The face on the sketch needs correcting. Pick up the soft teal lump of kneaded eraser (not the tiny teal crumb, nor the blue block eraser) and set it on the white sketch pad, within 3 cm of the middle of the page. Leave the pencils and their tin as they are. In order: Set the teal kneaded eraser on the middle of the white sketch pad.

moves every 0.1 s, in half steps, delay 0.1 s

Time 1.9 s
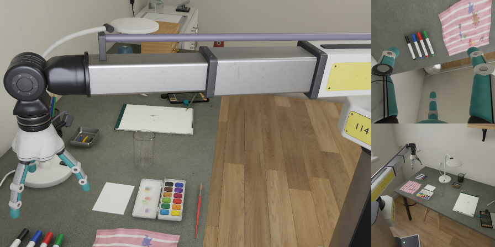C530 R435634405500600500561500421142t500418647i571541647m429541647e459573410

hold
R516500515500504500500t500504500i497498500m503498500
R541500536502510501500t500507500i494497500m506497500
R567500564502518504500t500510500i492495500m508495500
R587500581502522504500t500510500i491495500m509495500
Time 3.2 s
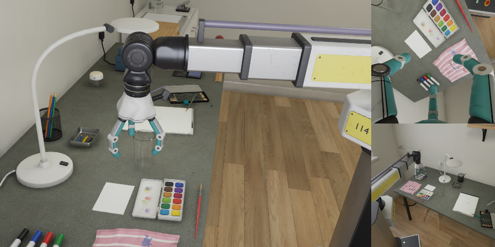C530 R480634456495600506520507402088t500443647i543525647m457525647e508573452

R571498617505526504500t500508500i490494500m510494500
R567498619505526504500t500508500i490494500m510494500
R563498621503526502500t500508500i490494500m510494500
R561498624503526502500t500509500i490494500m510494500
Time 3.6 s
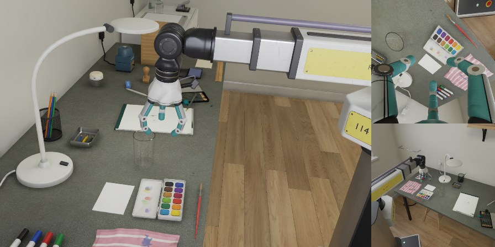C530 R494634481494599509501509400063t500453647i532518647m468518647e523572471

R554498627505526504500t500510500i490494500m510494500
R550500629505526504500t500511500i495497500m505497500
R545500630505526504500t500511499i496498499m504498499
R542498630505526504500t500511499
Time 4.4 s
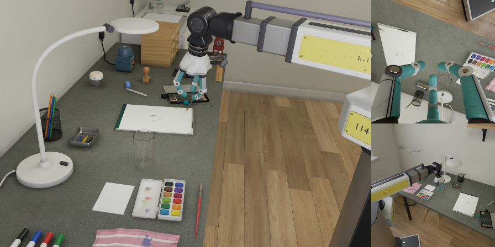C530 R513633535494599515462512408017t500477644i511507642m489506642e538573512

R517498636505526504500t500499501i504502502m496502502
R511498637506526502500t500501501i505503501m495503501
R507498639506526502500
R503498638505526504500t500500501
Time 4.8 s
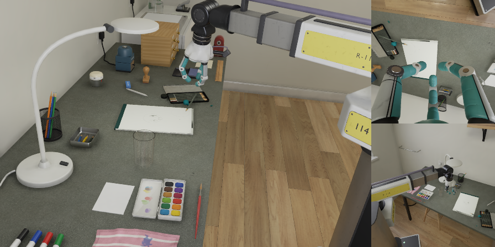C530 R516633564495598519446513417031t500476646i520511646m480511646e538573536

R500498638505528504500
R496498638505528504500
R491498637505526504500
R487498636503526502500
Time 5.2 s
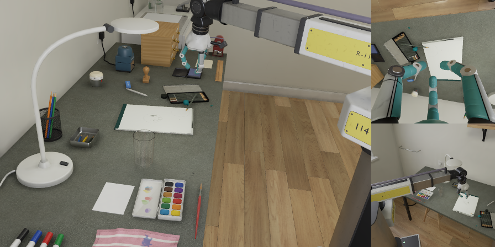C530 R515632593496597522430513430033t500475646i521512646m479512646e534573561

R483498635503526502500
R480498635505526504500
R481498617505522504500
R485498586503518502500
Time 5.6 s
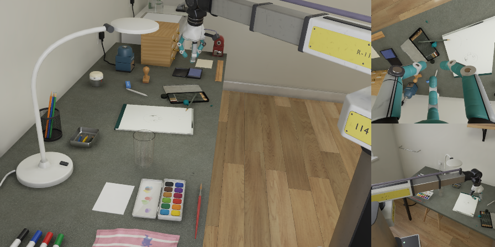C530 R512632621498597525418513444033t500475646i521512646m479512646e528573586

R488498552502510501500
R495498524502504501500
hold
R500498500
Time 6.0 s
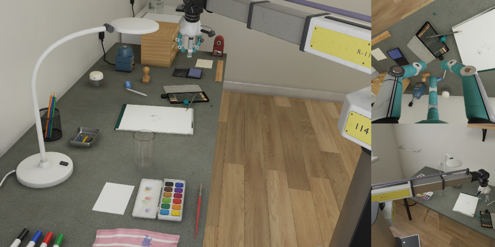C530 R510632628499597526416513448033t500475646i521512646m479512646e526573592

hold
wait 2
R500502500
R500512500e500512500
R500526500e500526500
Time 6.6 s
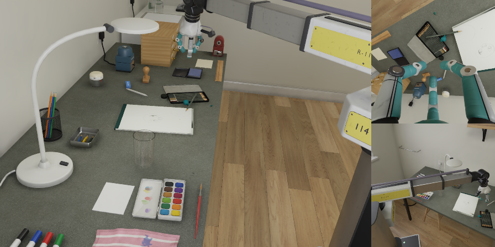C530 R510633628499597526416513448033t500475646i521512646m479512646e526573592

R500538500e500538500
R500548500e500544503
R500558500e498546506
R500558500e499546504
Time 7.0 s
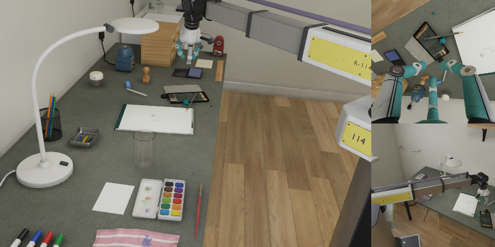C530 R510642628499597525416512448033t500475646i521512646m479512646e526582592

R500558500e500546503
R501556498e500546500
R501558498e500546500
R500556500e500546500
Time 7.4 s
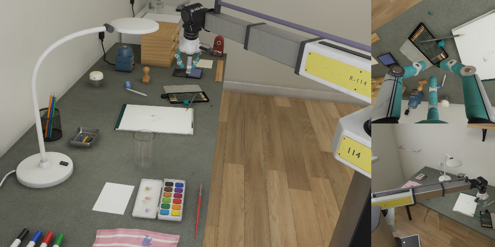C530 R510652628499597525416512448033t500475646i521512646m479512646e526592593

R500558500e499546502
R500558500e499546502
R500556500e499546502
R500556500e499546502
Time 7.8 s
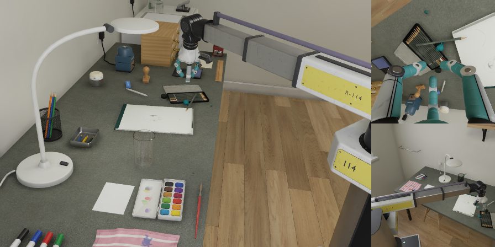C530 R510662628499597525416512448033t500475646i521512646m479512646e526602593

R500556500e500546500
R500554500e500546500
R500546500e501546496
R500532500e501534496
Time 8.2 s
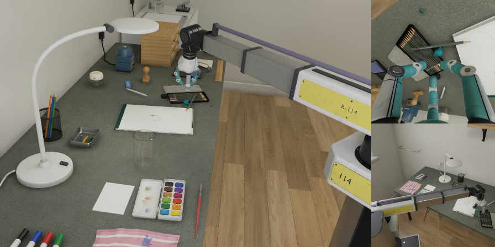C530 R510672628499597526416513448033t500475646i521512646m479512646e526612592

R500514500e500516497
R500502500
hold
hold
hold
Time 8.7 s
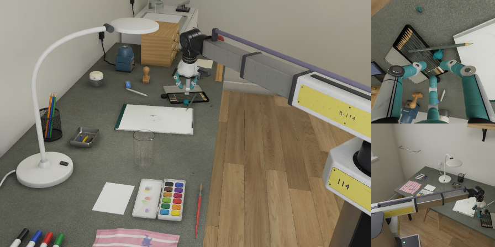C530 R510674628499597526416513448033t500475646i521512646m479512646e526614592

hold
R498500499500502500500
hold
R498500499
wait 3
R501506498
R501518498e500518500
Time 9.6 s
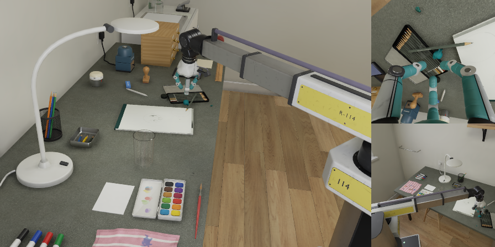C530 R510674628499597526415513448033t500475646i521512646m479512646e526614592

R500536500e499534502
R499548502e498544503
R500554500e499548504
R500548500e500546500
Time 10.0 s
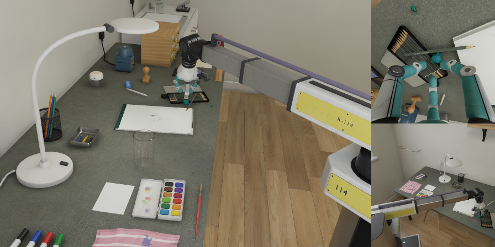C530 R510681628499597526415513448033t500475646i521512646m479512646e526623592

R500538500e500538497
hold
hold
hold
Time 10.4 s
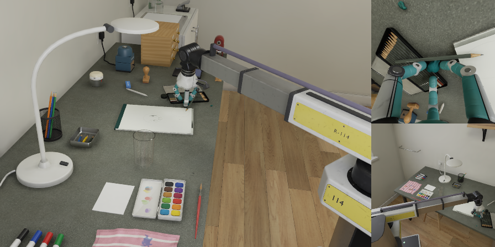C530 R510687628499597526415513448033t500476646i521512646m479512646e526628592

Rt500503500i498499500m502499500
Rt500505500i497498500m503498500
hold
Rt500505500i497498500m504498500
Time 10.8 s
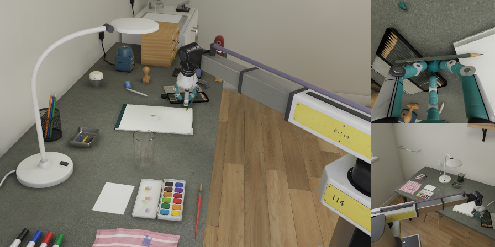C530 R510687628499597526415513448028t500479646i520511646m480511646e526628592

Rt500505500i497498500
Rt500505500i496498500m504498500
Rt500505500m504498500
Rt500506500i496497500
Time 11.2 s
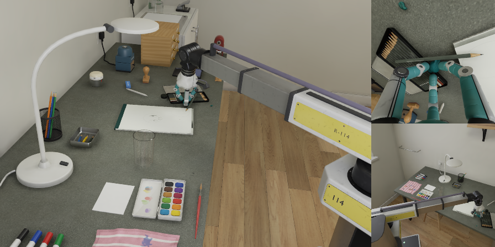C530 R510687628499597526415513448021t500483647i518511647m484509646e526628592

Rt500506499i495496499m504498500
Rt500507499i495496499m504498500
Rt500503499i498498499m504498500
Rm504498500
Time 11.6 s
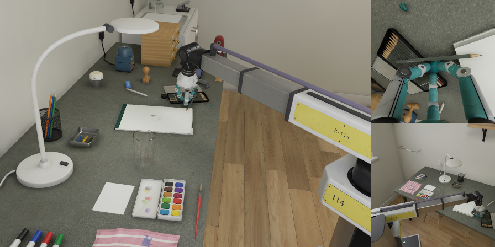C530 R510687628499597526415513449016t500485648i517511648m488507647e526628592

Rm505497500
Rt500506498i495496498m503498498
Rt500509496i490493495m507496495
Rm507496495
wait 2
R498496499
R498482499e500482500
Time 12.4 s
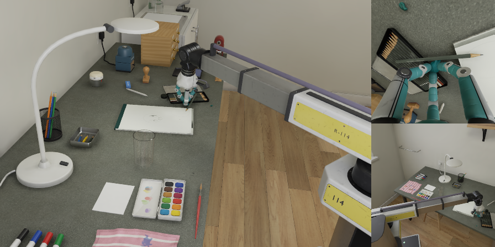C530 R510687628499597526415513449014t500487647i515510647m489506646e526628592

R500466500i493495497m506497497e500466500
R500454500t500505498i495496498m504498498e500458500
R500456500e500456500
R500468500e500468500
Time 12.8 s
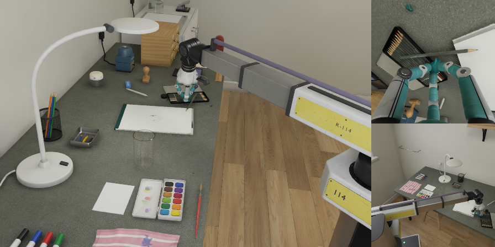C530 R510680628499597526415513448013t500487647i516510647m489507646e526620592

hold
hold
hold
hold
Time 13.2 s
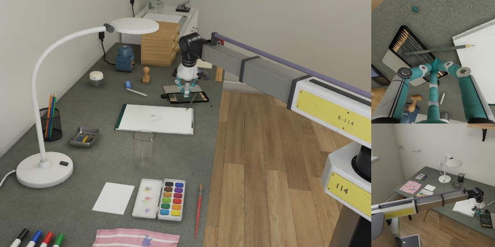C530 R510677628499597526415513448013t500488647i516510647m489507646e526618592

R483500479496500499500
R466502456491500498500
R447506434487500500500
R437508424484500501500
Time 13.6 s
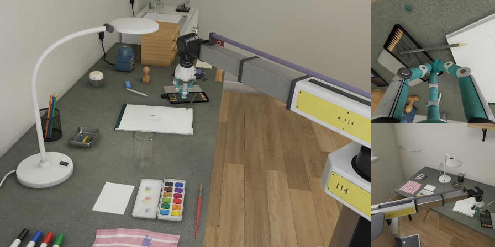C530 R505678622499598522415511448013t500488647i516510647m489507646e520618588

R430506417483500499500
R431504415481500498500
R431502415481498498500
R433502419483498499500
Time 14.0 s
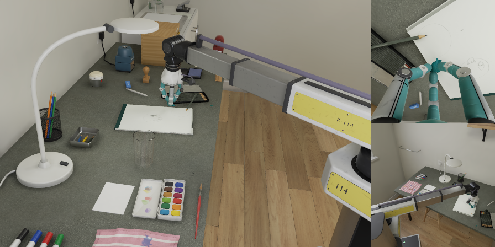C530 R491679604500600510415505447013t500488647i516510647m489507646e507618579

R444502432486500499500
R459500448488500499500
R476500472
R490500487497500500500
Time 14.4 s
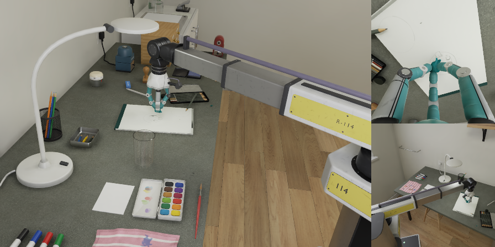C530 R480679591501600501416501446013t500488647i516510647m489507646e498618573

hold
R500500500499500502500
hold
hold
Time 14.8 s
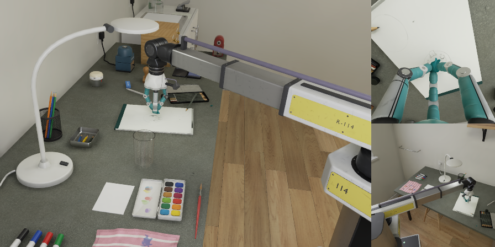C530 R480679590500600500416500446013t500488647i515510647m489507646e498618573

R500504500
R500516500e500518500
R500530500e500530500
R500534500e500534500
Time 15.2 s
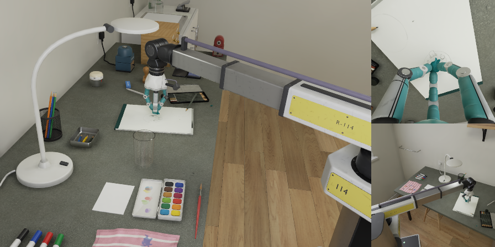C530 R480681590500600500416500446012t500488647i515510647m489507646e498621573

R500524500e500524500
hold
hold
hold
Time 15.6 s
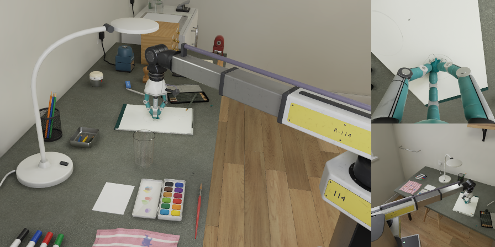C530 R480685590500600500416500446012t500488647i515510647m489507646e498624573

Ri494495497m504497498
Rt500505498m505497498
Rt500503498i495496497m503498498
Rt500495500i501500499m496502500
Rt500486500i508504499m488507500
Rt500483500i510505500m486508501
Ri510505501
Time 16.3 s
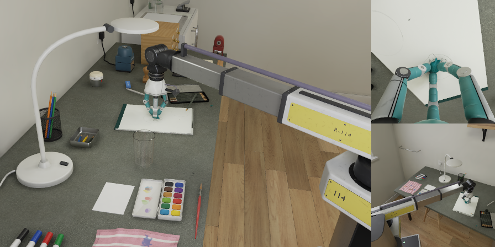C530 R480685590500600500416500446024t500480647i518511646m483510646e498624573

hold
Ri502501500
hold
hold
hold
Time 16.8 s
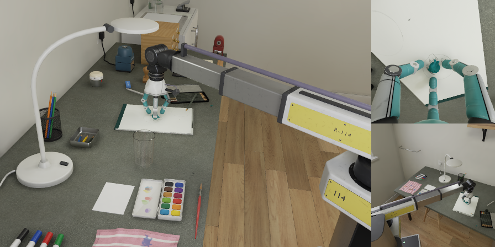C530 R480685590500600500416500446042t500470646i525515647m475515647e498624573

R500496500
R500486500e500486500
R500470500e500472500
R501456498e500460500
R501444498e500454500
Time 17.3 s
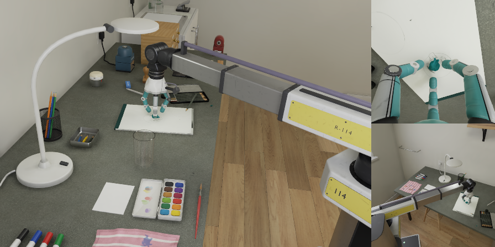C530 R480681590500600500416500446042t500470646i525515647m475515647e498619573

R500438500e500454500
R500440500e500454500
R500440500e500454500
R500440500e500454500
